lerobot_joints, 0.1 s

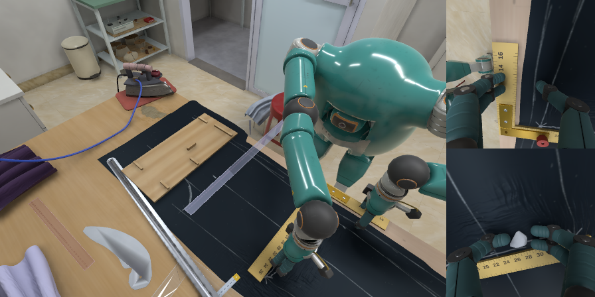R joints 127 3 -82 18 97 -89 57, 621 101 0, 0 0 -100, 97 -26 0, 30, tips 0 -24 129, 12 23 130, -12 23 130. L joints 110 79 -72 130 -79 87 76, 390 192 19, -8 0 -100, 100 1 -8, 50, tips 0 34 145, 12 -33 147, -12 -33 147. Torso joints 333. Base. Camera 895 105 672, -49 -44 -75, -67 75 0
{"right_j1.pos": 126.5, "right_j2.pos": 3.1, "right_j3.pos": -81.8, "right_j4.pos": 18.2, "right_j5.pos": 97.3, "right_j6.pos": -88.5, "right_j7.pos": 56.9, "right_grip.pos": 24, "right_thumb_x.pos": 0.0, "right_thumb_y.pos": -24.2, "right_thumb_z.pos": 129.4, "right_index_x.pos": 11.5, "right_index_y.pos": 22.6, "right_index_z.pos": 130.2, "right_middle_x.pos": -11.5, "right_middle_y.pos": 22.7, "right_middle_z.pos": 130.1, "left_j1.pos": 109.9, "left_j2.pos": 79.2, "left_j3.pos": -72.2, "left_j4.pos": 130.1, "left_j5.pos": -79.4, "left_j6.pos": 86.5, "left_j7.pos": 76.5, "left_grip.pos": 40, "left_thumb_x.pos": 0.0, "left_thumb_y.pos": 34.2, "left_thumb_z.pos": 145.0, "left_index_x.pos": 11.5, "left_index_y.pos": -33.0, "left_index_z.pos": 146.8, "left_middle_x.pos": -11.5, "left_middle_y.pos": -33.2, "left_middle_z.pos": 146.8, "t1.pos": 333.5, "forward.pos": 0.0, "left.pos": 0.0, "turn_left.pos": 0.0}

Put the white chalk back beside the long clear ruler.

{"right_j1.pos": 126.4, "right_j2.pos": 2.5, "right_j3.pos": -81.7, "right_j4.pos": 17.0, "right_j5.pos": 97.3, "right_j6.pos": -88.5, "right_j7.pos": 56.3, "right_grip.pos": 16, "right_thumb_x.pos": 0.0, "right_thumb_y.pos": -16.2, "right_thumb_z.pos": 129.4, "right_index_x.pos": 11.5, "right_index_y.pos": 15.6, "right_index_z.pos": 130.7, "right_middle_x.pos": -11.5, "right_middle_y.pos": 15.7, "right_middle_z.pos": 130.7, "left_j1.pos": 109.8, "left_j2.pos": 79.2, "left_j3.pos": -72.3, "left_j4.pos": 130.2, "left_j5.pos": -79.6, "left_j6.pos": 86.4, "left_j7.pos": 76.5, "left_grip.pos": 40, "left_thumb_x.pos": 0.0, "left_thumb_y.pos": 34.0, "left_thumb_z.pos": 145.0, "left_index_x.pos": 11.5, "left_index_y.pos": -33.9, "left_index_z.pos": 146.5, "left_middle_x.pos": -11.5, "left_middle_y.pos": -32.9, "left_middle_z.pos": 147.0, "t1.pos": 333.3, "forward.pos": 0.0, "left.pos": -0.1, "turn_left.pos": 0.0}
